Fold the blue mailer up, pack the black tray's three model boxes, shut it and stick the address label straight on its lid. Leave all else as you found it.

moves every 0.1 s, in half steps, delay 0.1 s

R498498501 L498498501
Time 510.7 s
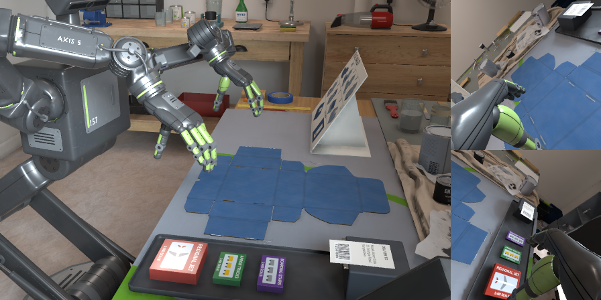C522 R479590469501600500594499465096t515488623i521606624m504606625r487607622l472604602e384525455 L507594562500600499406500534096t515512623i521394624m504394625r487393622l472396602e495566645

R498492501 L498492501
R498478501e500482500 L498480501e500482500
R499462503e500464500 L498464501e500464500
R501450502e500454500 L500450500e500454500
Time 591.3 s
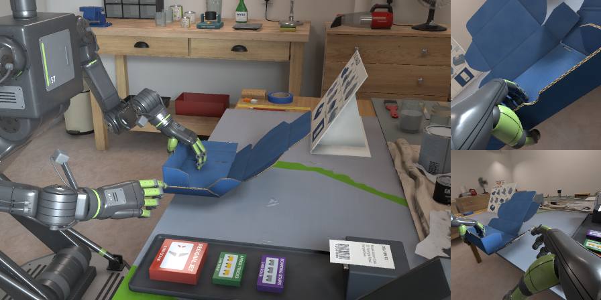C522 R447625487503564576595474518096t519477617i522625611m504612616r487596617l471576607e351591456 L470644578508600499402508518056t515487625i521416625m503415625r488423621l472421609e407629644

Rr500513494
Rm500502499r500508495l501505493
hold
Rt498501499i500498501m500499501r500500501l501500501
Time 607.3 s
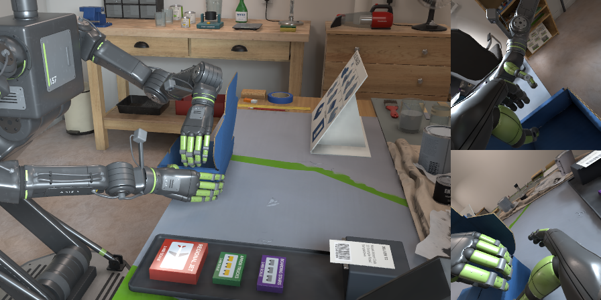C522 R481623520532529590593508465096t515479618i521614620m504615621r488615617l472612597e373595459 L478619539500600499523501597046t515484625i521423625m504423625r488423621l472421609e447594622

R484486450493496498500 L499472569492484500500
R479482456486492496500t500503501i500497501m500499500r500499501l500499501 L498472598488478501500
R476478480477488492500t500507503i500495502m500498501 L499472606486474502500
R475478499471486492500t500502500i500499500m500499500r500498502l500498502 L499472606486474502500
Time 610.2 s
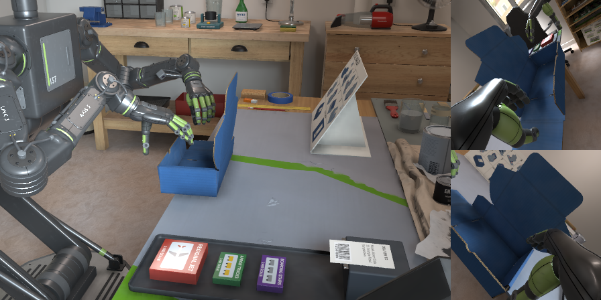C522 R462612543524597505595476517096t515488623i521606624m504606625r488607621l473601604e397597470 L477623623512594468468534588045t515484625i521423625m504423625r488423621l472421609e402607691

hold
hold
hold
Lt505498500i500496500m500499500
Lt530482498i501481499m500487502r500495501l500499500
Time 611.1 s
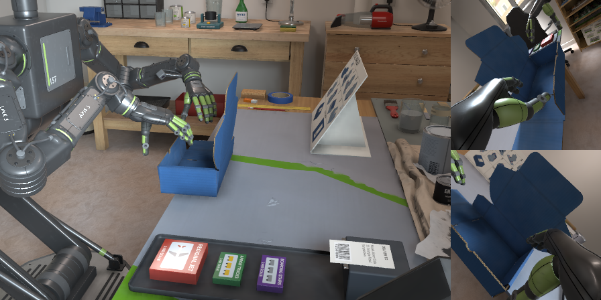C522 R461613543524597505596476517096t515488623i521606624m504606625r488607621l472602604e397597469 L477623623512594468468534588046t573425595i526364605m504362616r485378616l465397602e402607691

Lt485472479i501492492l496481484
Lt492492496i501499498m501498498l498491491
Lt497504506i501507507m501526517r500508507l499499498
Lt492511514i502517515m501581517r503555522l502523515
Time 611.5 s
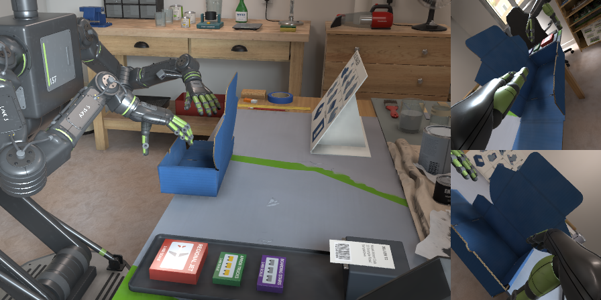C522 R461613543524597505596476517096t515488623i521606624m504606625r488607621l472602604e397597469 L477623623512594468468534588030t560399576i527358599m504350605r482358600l461379587e402607691

Lt483516516i502522517m501605477r507596497l511566511
Lt474514511i501523515m501575441r507588453l516579478
Lt477509506i501514508r510544442l512553454
Li500507503r502506465l508516460
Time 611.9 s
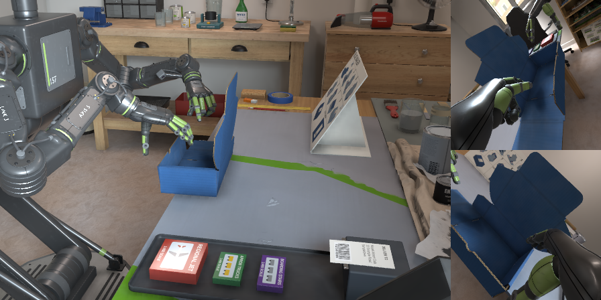C522 R461613543524597505596476517096t515488623i521606624m504606625r488607621l472602604e397597469 L477623623512594468468534588000t545415595i529384619m506460577r492462582l473458584e402607691

Lt494507496i500504501m500500494r499499488l503501485
Lt502508498r499500495l501499495
R497506518500506500500 L488508503500502500500t500503499l500500497
R492522554499514498500 L470526512499504498500t500503500l500500498
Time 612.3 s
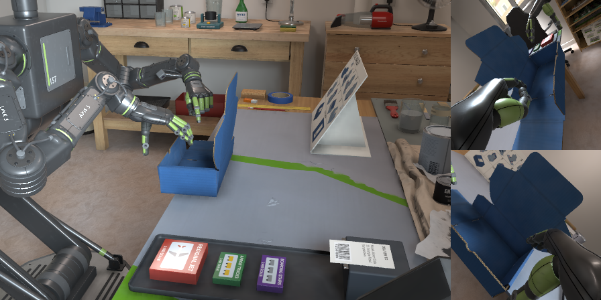C522 R461613544524597504596476515096t515488623i521606624m504606625r488607621l472602603e398598471 L476624623511594468468534588000t533420594i529390621m506460564r490462559l478462555e401607691

R490536569500522500500 L455538519498506499500t500502500
R491542558499526504500 L452542520498508499500
R495548535499526511500 L453542519498510499500
R499552513500526515500 L453542517498508501500
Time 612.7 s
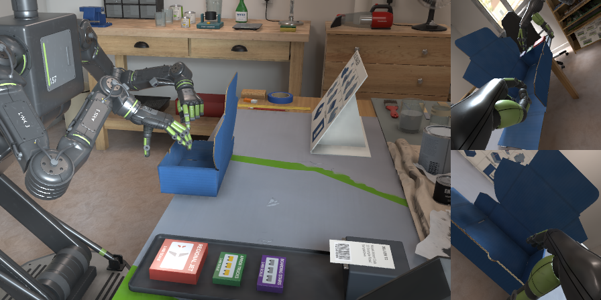C522 R460621555522598500598478501096t515488623i521606624m504606625r488607621l472602603e404607484 L468632627511593466473536589000t533422594i529390621m506460564r490463559l478463555e392608693

R502556499500524516500e502520529 L453544517498508501500
R503556497502516516500e496514516 L453544517498508501500i500501501
R504554499502510514500e490512509 L464532514498506501500i500502501
R502552499501504512500e487512506 L483514505500504500500i500501501
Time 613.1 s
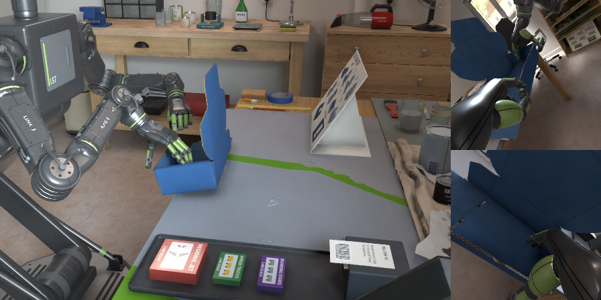C522 R460635556509600499598491485096t515488623i521606624m504606625r488607621l472603603e404613492 L457642632509593463478538590000t533422594i529390621m506460564r490463559l478463555e380609693

R501546498e487510499
R501534498
R499524498
R499522498500500500500
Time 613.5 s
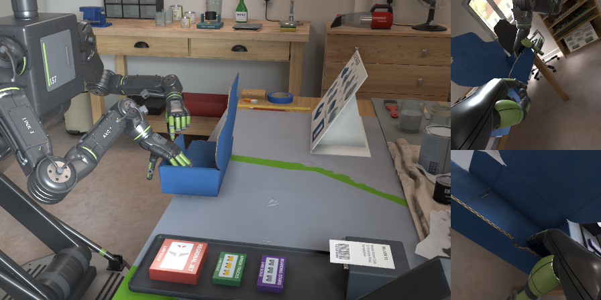C522 R460643556506600499599494485096t515488623i521606624m504606625r488607621l472603603e402614492 L457643632509593463479538590000t533422594i529391622m506460564r490463559l478463555e380609693

R499516498t500502501i500498501m500497501r500497500l500499500
R501516498501500504500m500497501
R505514496t500504501i500496501m500498501r500495500l500499501
R507514496t500504501i500496501m500495501
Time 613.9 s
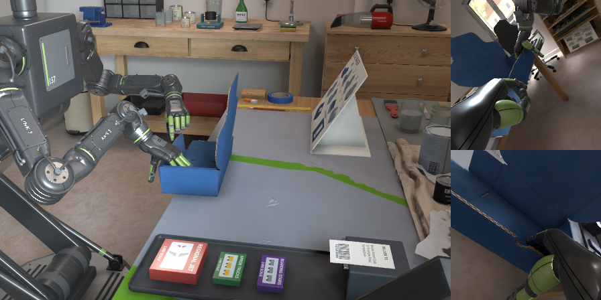C522 R461644556508600499598492484096t515490624i521604625m504605624r488604621l473599605e401615492 L457643632509593463479538590000t533422594i529391622m506460564r490463559l478463555e380609694

R507514496t500505500i500495500m500493501r500495500l499499501
R505514496t500509502i500495501m501495502
R505514496t500519502i500490502m501493502r500495500l500496502
R505514496t501532500i500483502m501489502
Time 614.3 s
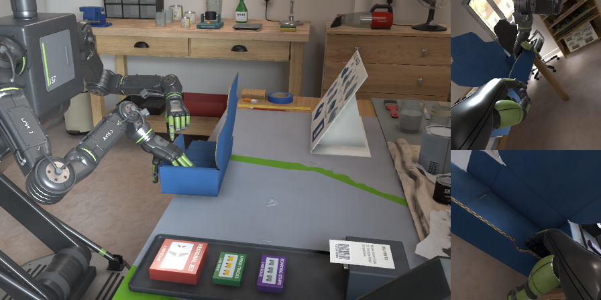C522 R463644556509600499598491484085t515498625i521598626m503599624r488599621l472598606e401615492 L457643632509593464479538590000t533422594i529391622m506460564r490463559l478463555e380609694

R503516497t501528498i500484501r500495500l500497501
R503518497t501515499i500488501
R501518498t501515496i500479498m501482499r500494500l500496502
R503518497t501517494i500477497r500485500l500486502
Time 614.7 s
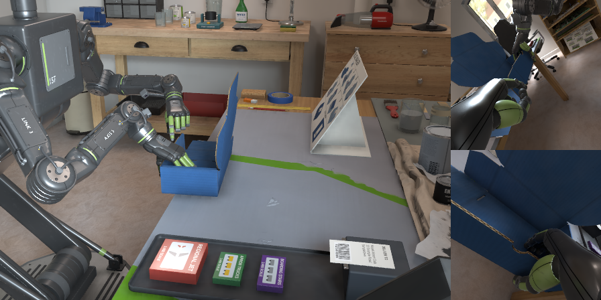C522 R464643555510600499598490484057t516519626i521591626m504592625r488592621l472594607e402614492 L457643632509593464479538590000t533422594i529391622m506460564r490463559l478463555e380609694

R505518496t501515495i500480498m500486499l500487502
R505520495t500505499i500490500m500497501r500495500l500495501
R505520495t500494500i500498500m500504501r500504500l500505500
Rt500491500i500501501m500506502r500507500l500507500
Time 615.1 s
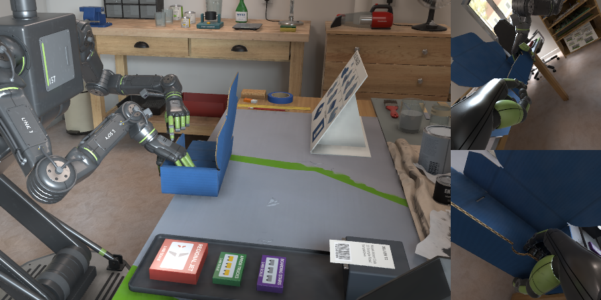C522 R465643556510600499598490484052t515516625i521585625m504580624r488581621l472583610e402614492 L457643632509593463479538590000t533422594i529391622m506460564r490463559l478463555e380609694

Rt500491500m500508502
Rt500493500i501503501m500508502
Rt500496499m500508501
Ri501504500m500508501
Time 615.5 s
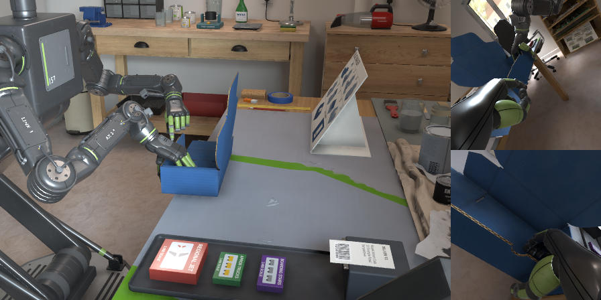C522 R465643556509600500598491485064t515505624i521584626m504584625r488587621l472589609e402614492 L457643632509593464479538590000t533422594i529391622m506460564r490463559l478463555e380609693

hold
Ri501505500m500505501 L505500496
Rt500501500 L507502496
Ri501505500
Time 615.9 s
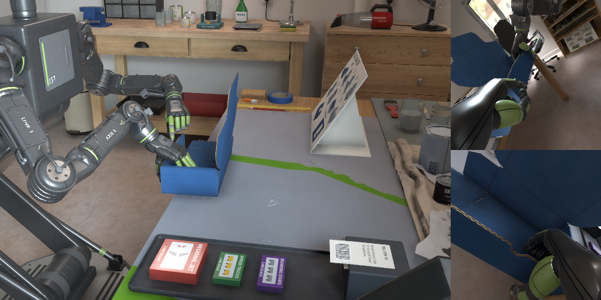C522 R465643555509600500598491485066t515505624i521584625m504587625r488587621l472589609e402614492 L457643632509593463479538590000t533422594i529391622m506460564r490463559l478463555e381609693

Rt500502501i501506500m499505502
hold
Rt500502501
Ri501504500 L508500477500502500500
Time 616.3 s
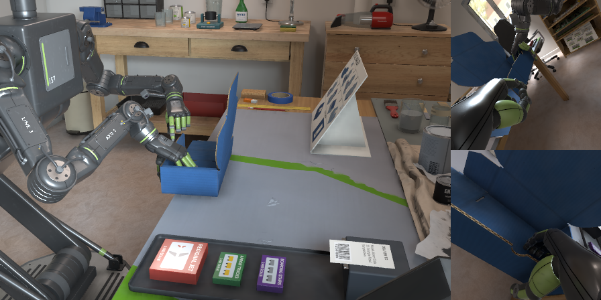C522 R466643556509600499598491485066t515506624i521589625m504587624r488587621l472589609e402614492 L457643632509593463479538590000t533422594i529391622m506460564r490463559l478463555e381610693

Rt500502500i499500500m500502502r500495500l501496500 L515502444500506500500
Rt500507500i499495500m500499501l501495500 L532502445500506500500
Ri499494500m500498501 L553500475
Rt500506500m500498501 L564500492
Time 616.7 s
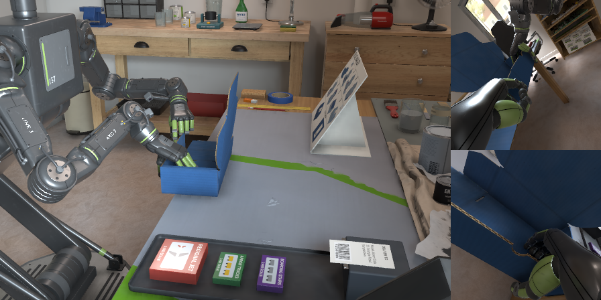C522 R466643555509600499598491485062t515510625i521589625m504586624r488583621l473584610e403614492 L462643623507593463482538591000t533422594i529391622m506460564r490463559l478463555e387612690

Rt500505499i500494500m500497501r500497500l499498500 L566500490
Ri500494500 L562500476i499499499
L555500460
Rt500502500i500495500 L543504444
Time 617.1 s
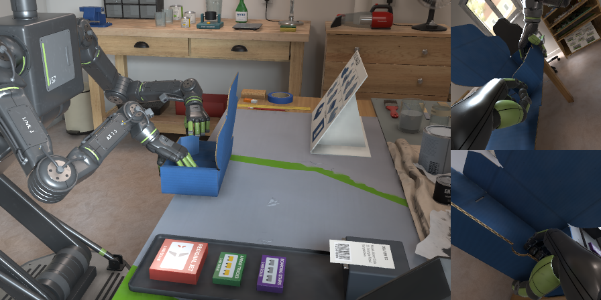C522 R466643555509600499598491485059t515512624i521588625m504585624r488580621l472582609e403614492 L475644620507593463482538591000t533422594i530391622m506460564r490463559l478463555e400614684

Rt500501500m500498501 L527508434
Rt500500501i500496500 L506512434
Ri500497500m500499501 L490514436
Rt501500500 L478514444
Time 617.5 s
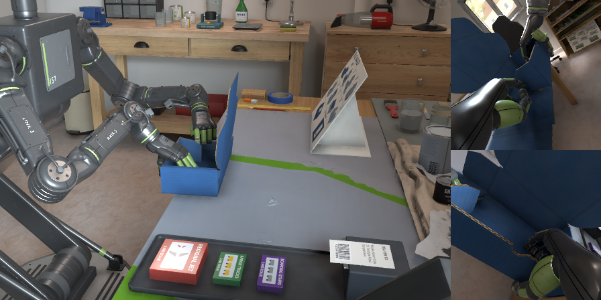C522 R466643555509600499598491485061t515510625i521588625m504584624r488580621l472582610e403614492 L479646607507593463482538591000t533422594i528391621m506460564r490463559l478463555e407617676

L468512453
Ri500497501 L465510464
Rt500499500 L466506476
L475502486
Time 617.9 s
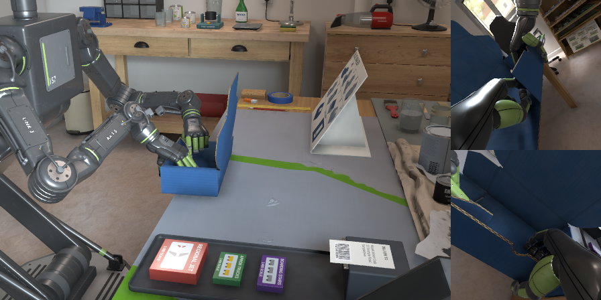C522 R466643555509600499598491485061t516510624i521588625m504585624r488580621l472582610e403614492 L473648598508593463482538591000t533422594i528390621m506460564r490463559l478463555e404621673

hold
hold
hold
Ri500498500
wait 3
L512500505t501499501
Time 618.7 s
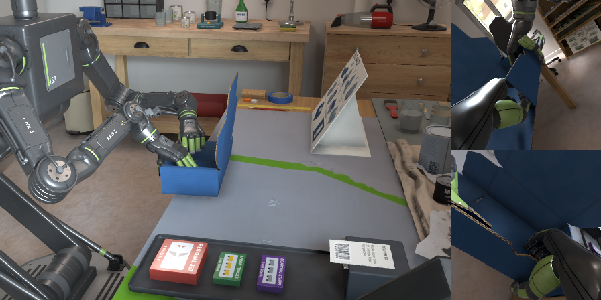C522 R466643555509600499598491485062t515509624i521588625m504584624r488580621l472582610e402614492 L471648597507593463482538591000t532422594i528390621m506460564r490463559l478463555e402621674

L533500520t502499501
L546496537
L543494550t500501500
L531492558
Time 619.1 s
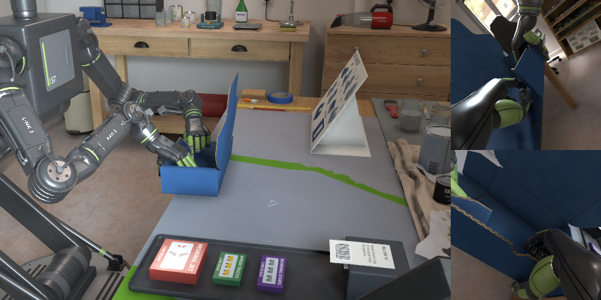C522 R466643555509600499598491485062t515509624i521588625m504585624r488580621l472582610e403614492 L476648601507593463482538591000t534421595i528390621m506460564r490463559l478463555e406620674

L519492561
L525490559
L540488553
L539490537
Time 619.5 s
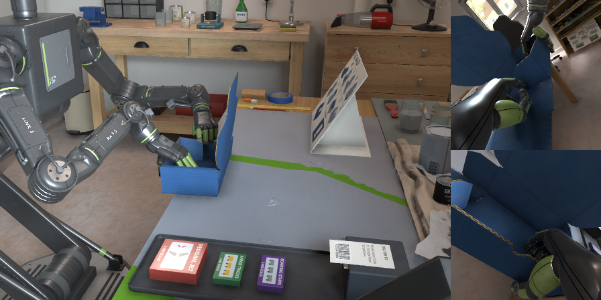C522 R466643555509600499598491485062t515509624i521588625m504585624r488580621l472582610e403614492 L483646615508592463482538591000t533422595i528390621m506460564r490463559l478463555e409615678

L520496513
hold
hold
L499498498
